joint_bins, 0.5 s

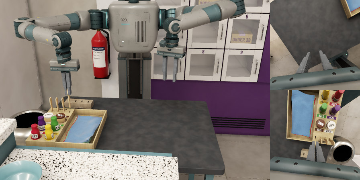R joints 92 54 -92 107 91 -89 58, 580 -313 147, -1 0 -100, -8 -100 0, 3. L joints 112 40 -110 118 -78 77 48, 529 185 199, 1 -1 -100, -43 -91 0, 38. Torso joints 711. Base. Camera 1843 41 731, -91 -2 -41, -2 100 -1

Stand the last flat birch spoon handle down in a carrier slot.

126 128 128 127 126 129 127 9 128 128 128 128 128 128 128 77 128 128 128 128
